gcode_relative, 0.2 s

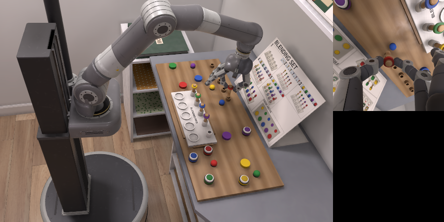R 655 78 135, -3 2 -100, -87 50 4, 20, tips 0 -23 175, 30 102 173, 0 21 178, -30 98 175. Base. Camera 179 -943 1098, 13 67 -73, 99 -12 7

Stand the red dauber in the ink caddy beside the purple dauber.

G91 G1 X-21.8 Y-34.1 Z10.4 A0.0 B0.0 C0.0 S5.4
M100 (index) 0.0 -5.9 3.6
M100 (ring) 0.0 -3.3 0.9
